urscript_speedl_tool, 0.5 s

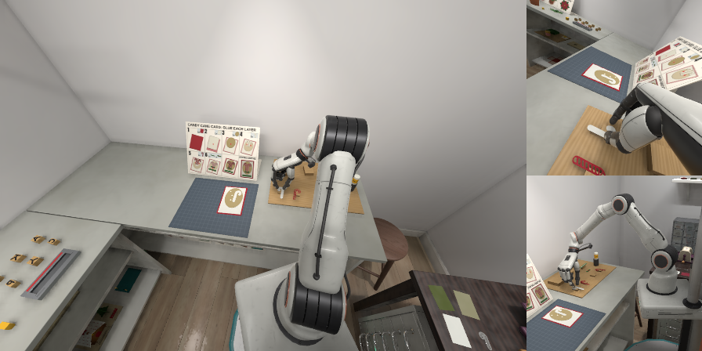R 93 716 602, -5 97 -22, -98 0 20, 6, tips 21 47 177, 23 86 178, 9 62 106, -14 57 94, -30 56 85. Base. Camera 1566, 0 73 69, 100 0 0

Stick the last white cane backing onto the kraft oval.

speedl(in_tool([-0.003, 0.002, 0.022, 0.00, 0.02, 0.00]), a=5)
rq_move(239)
set_thumb([0.000, -0.004, 0.000])
set_index([-0.003, 0.005, 0.000])
set_middle([0.000, 0.000, 0.000])
set_ring([0.000, 0.000, 0.000])
set_little([0.000, 0.000, 0.000])
set_base([0.000, 0.000, 0.000])
